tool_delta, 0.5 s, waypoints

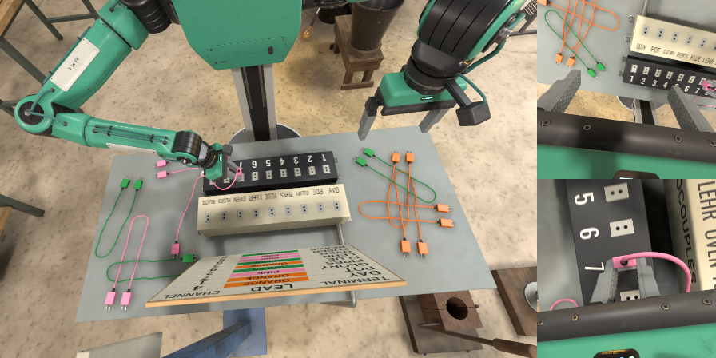R -157 740 386, 51 86 3, 8 -1 -100, 24. L 215 402 295, 0 100 0, -100 0 -9, 110. Camera 818, -6 90 44, 100 7 0

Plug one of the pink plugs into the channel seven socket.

R489499519500500500476 L500500500
